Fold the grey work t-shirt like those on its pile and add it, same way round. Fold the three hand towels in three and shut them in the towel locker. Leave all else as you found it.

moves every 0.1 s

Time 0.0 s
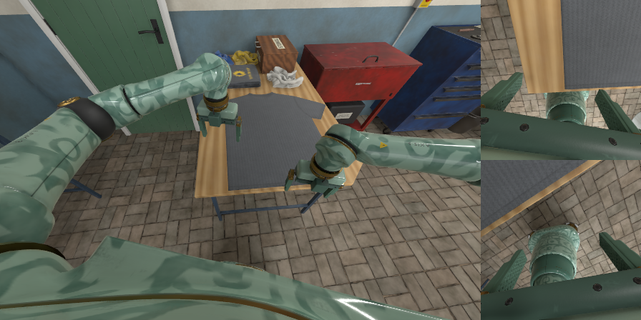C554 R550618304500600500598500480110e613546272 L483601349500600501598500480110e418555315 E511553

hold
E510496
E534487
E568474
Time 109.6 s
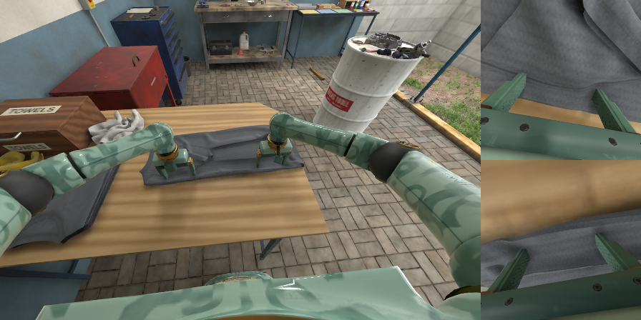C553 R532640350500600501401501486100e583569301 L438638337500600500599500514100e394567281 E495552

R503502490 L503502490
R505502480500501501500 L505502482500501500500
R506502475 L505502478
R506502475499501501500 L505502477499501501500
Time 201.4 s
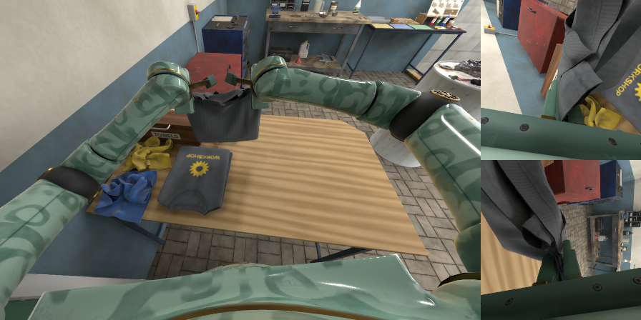C553 R511574380492557582494418557009e583546309 L457573375492557582506582443006e411573289 E495552

B514531492
B511525493
B508519495
B506513496
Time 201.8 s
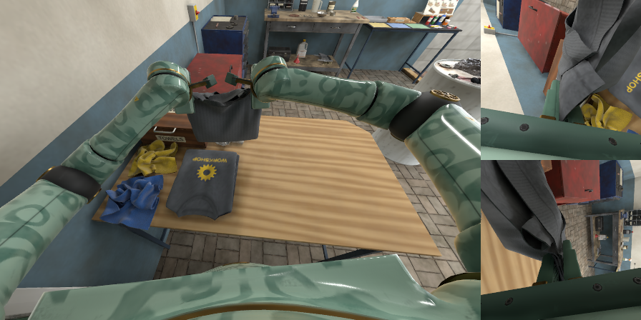C553 R511574380492557582494418557009e583546309 L457573375492557582506582443006e411573289 E495552

B504508498
hold
hold
hold
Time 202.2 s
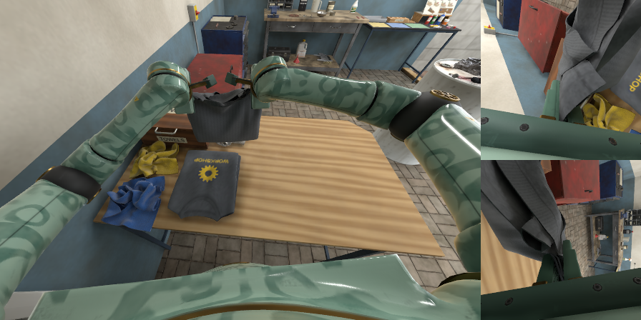C553 R511574380492557582494418557009e583546309 L457573375492557582506582443006e410573289 E495552

hold
hold
hold
hold
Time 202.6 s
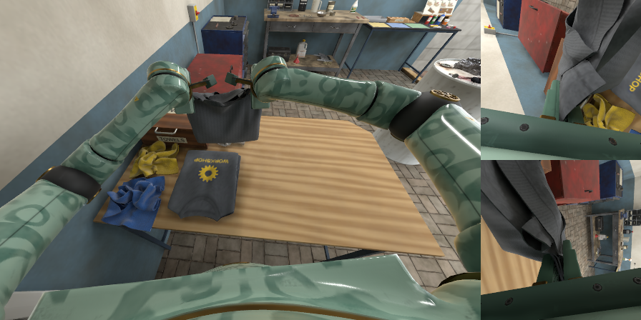C553 R511574380492557582494418557009e582546309 L457573375492557582506582443006e410573289 E495552

hold
hold
hold
hold
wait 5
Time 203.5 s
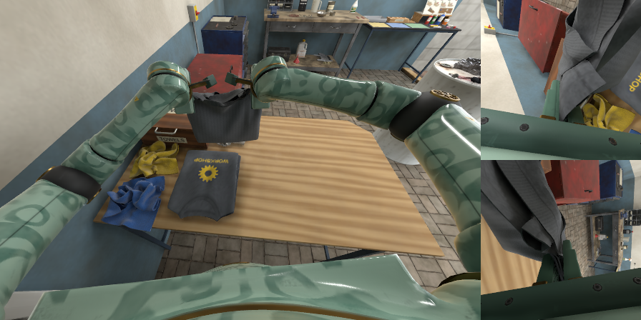C553 R511574380492557582494418557009e582546309 L457573375492557582506582443006e410573289 E495552

R490501497500502500500 L490501501500502500500
R480504494499504500500 L479504503499504500500
R475506494499505500500 L473506504499505500500
R476507495499506500500 L475507505499505500500
